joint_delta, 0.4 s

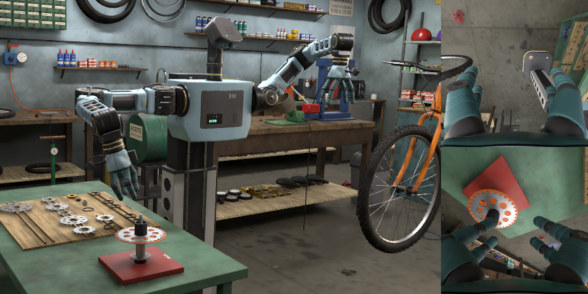R joints 89 95 -93 89 -73 78 24, 409 -519 192, 17 26 -95, -84 54 0, 51, tips 19 -32 117, 19 36 121, -19 33 118, -19 -36 121. L joints 11 128 10 107 133 -98 109, 352 368 444, 0 0 -100, 0 -100 0, 112, tips 19 66 131, 19 -66 131, -19 -66 131, -19 66 131. Torso joints 718. Base. Camera 1720 -1132 595, -81 57 -17, 57 82 4

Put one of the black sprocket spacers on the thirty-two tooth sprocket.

R513682428674481492389483t500506494i500490489m500492492r500510489 L497499502499498500501500 B500500500
